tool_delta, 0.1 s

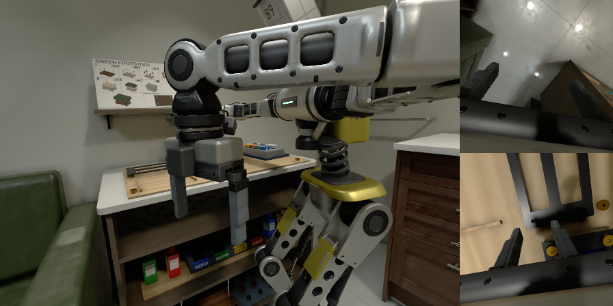R -270 146 1073, -23 97 -13, -48 0 88, 45. L -41 149 278, 0 100 0, 76 0 -65, 110. Base. Camera 1075, -1 18 98, 100 4 0

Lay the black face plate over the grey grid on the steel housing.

R502502502 L500500500 B500500500
